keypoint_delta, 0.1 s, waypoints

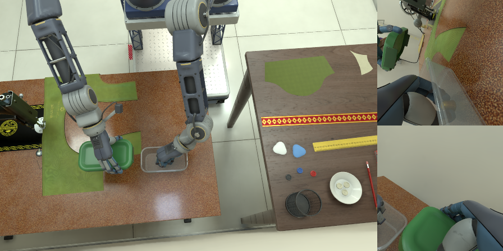R -200 893 218, 36 93 -8, 4 -10 -99, 81, tips 14 -18 99, 18 89 104, 3 87 106, -10 87 103. L -58 1006 223, -4 94 -34, 97 11 19, 10, tips 13 -25 105, 21 -51 106, 5 -47 105, -8 -35 51. Camera 1026, 2 94 34, 100 -2 0

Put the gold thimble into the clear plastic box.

R502499499497501497497503506t498510503i499482504m501490500r500496501 L500501501490498497510500501t500496498i499503499m500500500r500500500
